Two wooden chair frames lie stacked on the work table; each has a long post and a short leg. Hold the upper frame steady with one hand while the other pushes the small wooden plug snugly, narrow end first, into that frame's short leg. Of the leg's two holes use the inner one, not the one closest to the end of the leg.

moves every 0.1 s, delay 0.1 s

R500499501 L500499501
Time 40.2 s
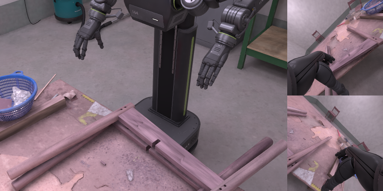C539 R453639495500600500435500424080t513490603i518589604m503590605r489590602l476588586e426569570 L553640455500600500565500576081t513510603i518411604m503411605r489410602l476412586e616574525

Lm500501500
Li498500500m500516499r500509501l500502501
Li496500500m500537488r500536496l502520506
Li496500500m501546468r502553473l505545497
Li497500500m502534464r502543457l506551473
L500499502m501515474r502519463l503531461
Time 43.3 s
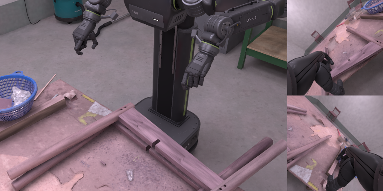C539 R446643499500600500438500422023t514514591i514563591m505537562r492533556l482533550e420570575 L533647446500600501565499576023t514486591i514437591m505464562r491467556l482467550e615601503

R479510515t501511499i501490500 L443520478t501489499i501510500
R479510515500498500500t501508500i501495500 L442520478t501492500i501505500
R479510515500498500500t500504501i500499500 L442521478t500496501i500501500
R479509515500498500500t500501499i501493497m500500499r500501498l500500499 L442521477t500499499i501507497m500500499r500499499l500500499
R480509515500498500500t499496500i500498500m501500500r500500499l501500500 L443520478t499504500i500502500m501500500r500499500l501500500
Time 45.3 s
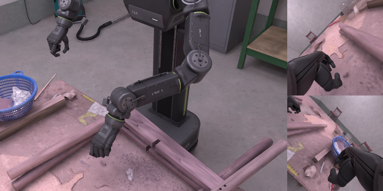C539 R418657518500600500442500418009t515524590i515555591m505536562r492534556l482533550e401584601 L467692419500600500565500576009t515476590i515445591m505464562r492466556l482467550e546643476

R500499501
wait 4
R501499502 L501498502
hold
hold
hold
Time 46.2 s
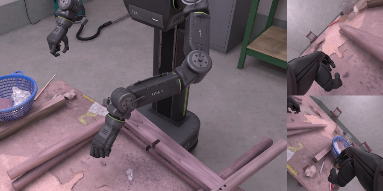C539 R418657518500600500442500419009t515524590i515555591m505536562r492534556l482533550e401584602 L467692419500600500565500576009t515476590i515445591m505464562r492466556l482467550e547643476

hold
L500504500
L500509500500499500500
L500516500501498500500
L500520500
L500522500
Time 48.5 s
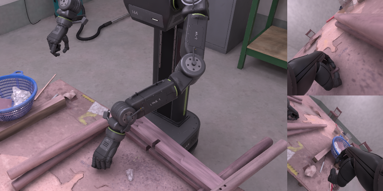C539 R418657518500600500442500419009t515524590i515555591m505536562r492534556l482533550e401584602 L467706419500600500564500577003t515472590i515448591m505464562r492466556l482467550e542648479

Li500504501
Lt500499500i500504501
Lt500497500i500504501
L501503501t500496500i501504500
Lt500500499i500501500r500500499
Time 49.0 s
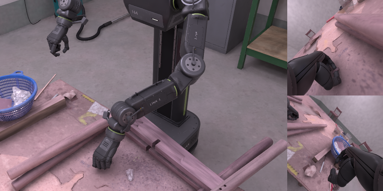C539 R418657518500600500442500419009t515524590i515555591m505536562r492534556l482533550e401584602 L466706418500600500564500577000t515470591i515453592m505464562r492466556l482467550e542648479

L501502502t500497498i500503498m500500499r500500498l500500499
R500499500 Lt501494497i501506497m500500497r500500497l501500498
Lt501493497i501506497
L502502501m500500497r500500497l501500498
Li501506497m500500497l501500498
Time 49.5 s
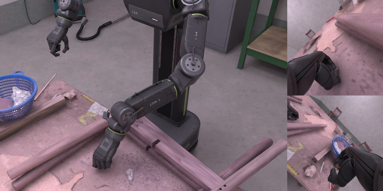C539 R418657518500600500442500419009t515524590i515555591m505536562r492534556l482533550e401584602 L466706419500600500564500577000t515469590i516453591m505464559r492466553l483467548e542648479

Lr500500498
Lm500500497r500500498l500500498
hold
Lm500500497r500500498l500500498
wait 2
L501497501m500499499r500499499l500499499
L501493501
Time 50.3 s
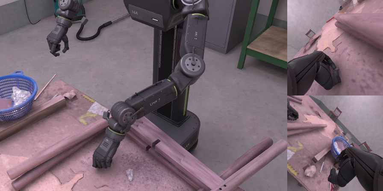C539 R417657518500600500442500419009t515524590i515555591m505536562r492534556l482533550e401584602 L467706419500600500564500577000t515469590i516453590m505463554r492466549l482467544e542648479

L501484501
L501474501
L501461501i501507497r500499499l500499499
L500451502
L496444507
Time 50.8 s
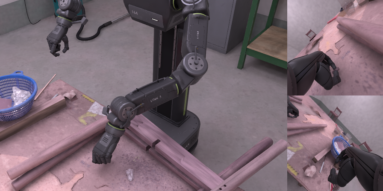C539 R418657518500600500442500419009t515524590i515555591m505536562r492534556l482533550e401584602 L467695419500600500564500577000t515469590i516454591m505463553r492465548l482465543e545645477

L491443515500499500500
L482451528t501493497r499499499
L474463539500498500500
L468477548500498500500e482497500
L464488552500498500500e478501503
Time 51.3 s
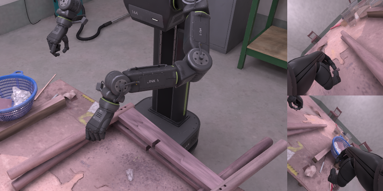C539 R418657518500600500442500419009t515524590i515555591m505536562r492534556l482533550e401584602 L460678428500600500562500578000t515469590i516454592m505463553r491464547l482465543e544641475

L463495555500498500500e475499503
L463498555500498500500e473493502
L463502555500498500500e471484500
L464507554500498500500e468479500
L467518550500498500500e467482503
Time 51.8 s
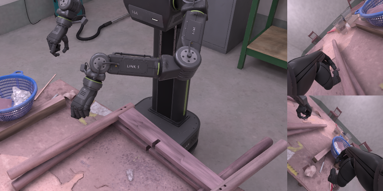C539 R417657518500600500442500419009t515524590i515555591m505536562r492534556l482533550e401584602 L443677453500600500560500580000t515469590i516454592m505463553r491464547l482465543e533637476

L472530543500498500500e468492507
L481544530e475507511
L489552518e483518513
L496553508
L500547504
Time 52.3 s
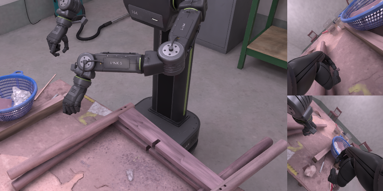C539 R417657518500600500442500419009t515524590i515555591m505536562r492534556l482533550e401584602 L435694465500600500558500581000t515469590i516454592m505463553r491464547l482465543e524639480

L501538501500500500500
L502529501
L501520500
L501512501
L501506501
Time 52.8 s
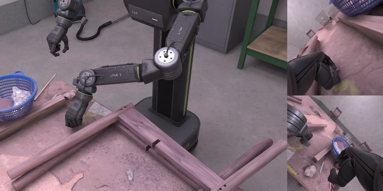C539 R417657518500600500442500419009t515524590i515555591m505536562r492534556l482533550e401584602 L435706465501600500558500581000t515469590i516454592m505463553r491464547l482465543e523645483

hold
hold
L501500500
hold
hold
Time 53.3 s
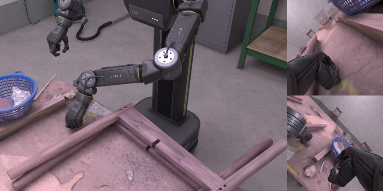C539 R417657518500600500442500419009t515524590i515555591m505536562r492534556l482533550e401584602 L435706465500600500558500581000t515469590i516454591m505463553r491464547l482465543e523645483

hold
L501499500
hold
Lt501494498i502508496
hold
hold
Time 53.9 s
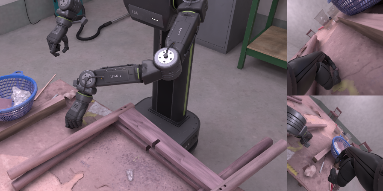C539 R417657518500600500442500419009t515524590i515555591m505536562r492534556l482533550e401584602 L435706465500600500558500581000t515469590i517454592m505463553r491464547l482465543e523645483

hold
hold
hold
hold
Lt501496498i499504497
Lt500499500i500501500
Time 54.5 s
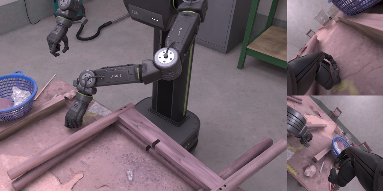C539 R417657518500600500442500419009t515524590i515555591m505536562r492534556l482533550e401584602 L435706465501600500558500581000t515469590i518455592m505463553r491464547l482465543e523645483

Lt500501500i500499500
Lt500502500i501498500
Lt500503500i501498500
Lt500503500i500497500
Lt499508501i499491500m500501503r500500502l500500501
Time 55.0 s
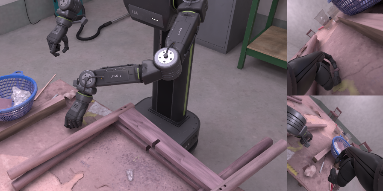C539 R417657518500600500442500419009t515524590i515555591m505536562r492534556l482533550e401584602 L435706465501600500558500581002t515472590i519452592m505463553r491464547l482465543e523645483

Lt499506500i497489500m500501506r500501503l500502505
Li496491500m500501506r500502506l500501504
Li498497500m500500505l500500502
Li498499500m500500504r500500503l501500501
Li498500500r500500502l501500501
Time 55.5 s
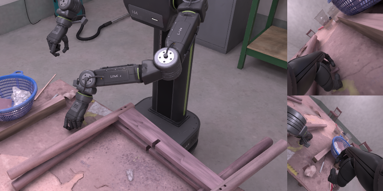C539 R417657518500600500442500419009t515524590i515555591m505536562r492534556l482533550e401584602 L435706465501600500558500581012t514478590i515442591m505464561r491466553l482466547e523645483

L501495501
L501486501i499501500r500500502l500500501
L501473501l500500501
L501459501i500501500l500500501
L503448499i500501500l500500501
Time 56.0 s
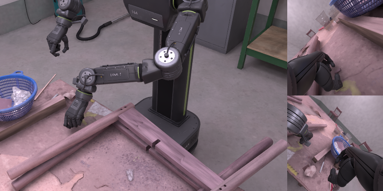C539 R417657518500600500442500419009t515524590i515555591m505536562r492534556l482533550e401584602 L435699465500600500558500581012t514478590i514442591m505464562r491466555l482466549e524642481

L507440498501500501500e509472485
R502501497 L516439494502502502500e520463480
R505504489 L531445489504504503500e536465478
R508507478 L545458483506506505500t499505500i499495500e554473479
R512510467 L557473479507508506500t499511501i499489500
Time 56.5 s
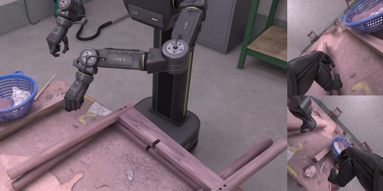C539 R418658515501600500442500419009t515524590i515555591m505536562r492534556l482533550e402584598 L443676462497600503561500579014t514479590i514442591m505464562r491466555l482466549e535630473

R513513459 L563485477508508507500t499515504i499485504
R515515454500500501500 L566492476508509507500t499516510i499483511
R516516451 L567495476508509507500t500515512i500483512
R516517450 L567496475508509508500t502513509i500488507
R516517449 L566496475508509508500t500508504
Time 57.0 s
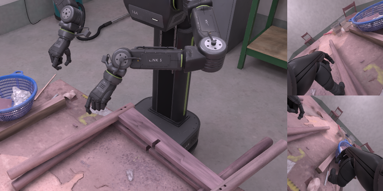C539 R423664498500600501442500419009t515524590i515555591m505536562r492534556l482533550e408589578 L466672453489598513570498572048t513501603i513417604m505464562r491466555l482466549e566627472

R516518449 L566497475508509508500i500499501
R516521450e524532457 L566496476508509508500t499501500
R515525453e525537460 L566497476508509508500
R513531458 L564501478508508507500
R511538465 L560509481508508507500
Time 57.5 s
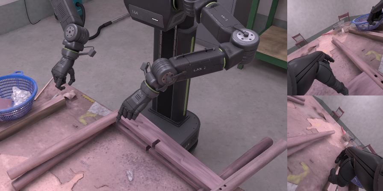C539 R430673477500600501442501419009t515524590i515555591m505536562r492534556l482533550e418601560 L494671443481594527579498562055t513507604i513414605m505464562r491466555l482466549e589622480

R508541473 L548519489506507506500
R506540482 L528529499504505505500
R503535488 L509532508
R502529492e512530492 L498530512
R501520495e508526495 L495522511
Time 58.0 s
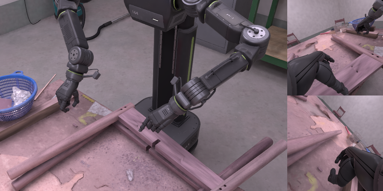C539 R433690467500600500442500419009t515524591i515555591m505536562r492534556l482533550e426614553 L508682441476590535583500556055t513507604i513414605m505464562r491466555l482466549e594624483

R500511498e504518498 L497512507
hold
R500501502
R500499502500500500500
hold
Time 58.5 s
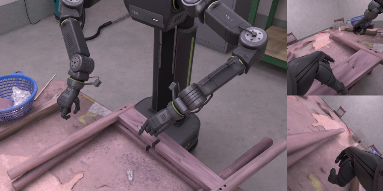C539 R433693466500600500442500418009t515524591i515555591m505536562r492534556l482533550e427618552 L507685442476591535583500556055t513507604i513414605m505464562r491466555l482466549e593625483

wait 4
L499499502
R499499502
hold
hold
hold
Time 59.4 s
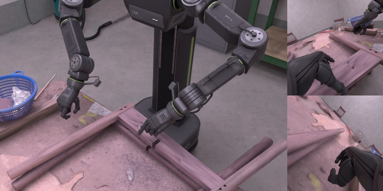C539 R433693466500600500442500418009t515524591i515555591m505536562r492534556l482533550e427618553 L507685442476591535583500556055t513507604i513414605m505464562r491466555l482466549e593625483

hold
Lm500500503
Lt500501500i502499500m499496517r500502510l501502504
Lt500503499i504497499m498479535r499493531l501502519
Lt500503499i504497499m498458537r498464545l498483538
Lm499452523r498450535l494452534
Lm500472507r499454514l493449516
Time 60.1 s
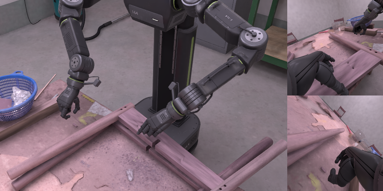C539 R433693466500600500442500418009t515524591i515555591m505536562r492534556l482533550e427618553 L507685442476591535583500556072t513509604i517414605m503435603r490447598l482461582e593625483

Lt500501500m500484500r500478500l497468499
Li501496499r500488498l500487495
Ll500493496
hold
R501502501500502500500 L499502503
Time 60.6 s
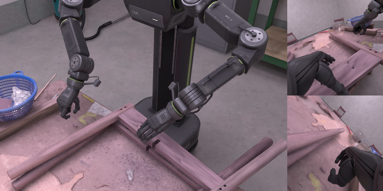C539 R433693466500600500442500418009t515524591i515555591m505536562r492534556l482533550e427618553 L507685442476591535583500556081t513511603i518411604m503410605r489410603l477416588e593625483

R501506501500503500500 L498506506500501500500e497499498
R501511501500506500500 L496511508
R502515501499508500500 L495513509t500495501i500501500m500501500r500501500l500501501
R502519501499508500500e510523497 L495513508t500489501i500506501m500507500r500507500l500507503
R501521502499508500500e509528500 L497511507t500485501i500511501m500512500r500512500l500511504
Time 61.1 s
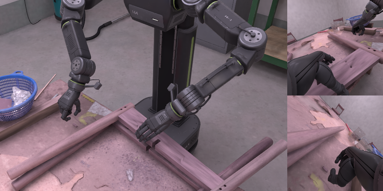C539 R433697466500600500436500423009t515524591i515555591m505536562r492534556l482533550e429622551 L505689444477590536584500555081t513508604i518413605m503411605r489411603l477416588e592625482

R501521502e509529500 L498507505t500487500i500509500m500512500r500511500l500508503
R500519502500503500500e509524500 Lt500501500i500499499m500512500r500511500l500505501
R500515502e507518501 Lt500494500i500498500m500499500r500501500l500496499
R500510501e506514501 Lt500486501i500503502m500499500r500499500
R500505502e503509501 L500501502t500477500i500508502m500501500
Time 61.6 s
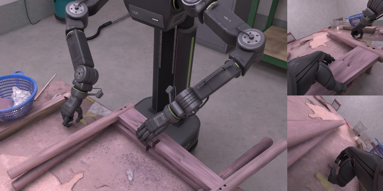C539 R433705466500600500432500427009t515524591i515555591m505536562r492534556l482533550e432631552 L505692446477591536584500555067t513499604i518418606m503420605r489423603l477421590e592626482

L500501501t500480500m500504500r500501500l500501500
L499502501i500509501m501505500r500502500
R500500501 L500503501
Lm500506500r500503500l500501501
Ll500499500
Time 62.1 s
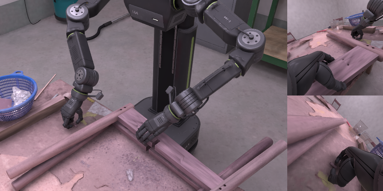C539 R433706466500600500432500427009t515524591i515555591m505536562r492534556l482533550e432633552 L505692445476591535584500555065t513497605i518418606m504420605r489422602l477422590e592626482

L499501502500500499500
hold
hold
hold
hold
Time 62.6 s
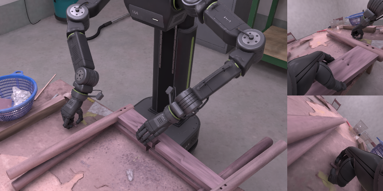C539 R433706466500600500432500427009t515524591i515555591m505536562r492534556l482533550e432633552 L505692445477591535583500555065t513497605i518418606m503420605r489423602l477420590e592626482

R500500501
R500501501
R500502501
R500502502t500504500i500497501 Lt499481499i499508501r501503500l501502501
Rt500505500i501496501
R500502502i501496500
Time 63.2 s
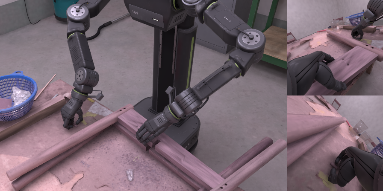C539 R433706466500600500432500427004t515527590i515552591m505536562r492534556l482533550e432633552 L505692445477591535583500555065t513497605i517418606m503420605r490423602l477421590e592626482

Ri501495500
hold
Rt500501500i500496501
Rt500502500i500496501
Rt500503501i500496501
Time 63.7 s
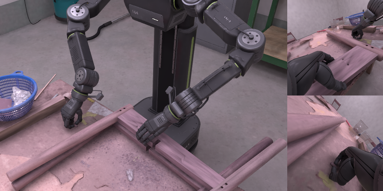C539 R433706466500600500432500427000t515529590i516547591m505536562r492534556l482533550e433633552 L505692445477591535583500555065t514497605i517418606m503420605r490423602l477421590e592626482

Rt500500499i500499500 Lt497482499i500508501m501505500
R500502502t500503498i500497498m500500498r500500498l500500498
Rt501506496i501495496m500500497l501500498
Rr500500497l501500498
Rt501507498i501494498m500500497l501500498
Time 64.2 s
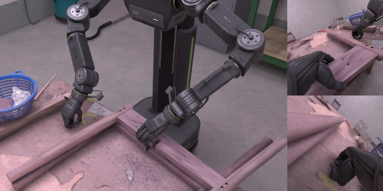C539 R433707466500600500432500427000t515530589i516546590m505536559r492534553l482533548e433633552 L505693445477591535583500555065t514497605i517418606m503420605r490423602l477421590e592626482

Rt501506498r500500498
Rm500500497r500500498l500500498
R500502501i501494497r500500498l500500498
Rm500500497r500500498
Rr500500498l500501498
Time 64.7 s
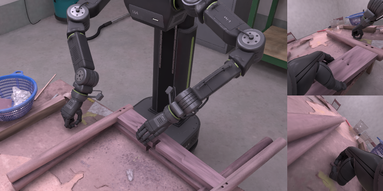C539 R433707466500600500432500427000t515531590i516546590m505537555r492533550l482533545e433633552 L505692446477591535583500556065t514497605i517418606m503420605r490423602l477421590e592626482

hold
Rm500501498r500501498l500501498
R500499501t500506497
R500498501t501511494i502490494l500501499 Lt496482499i501508502l499502501
R500496502t502513493i503488493r500501499
R500490502t502513493i503487492e496501503
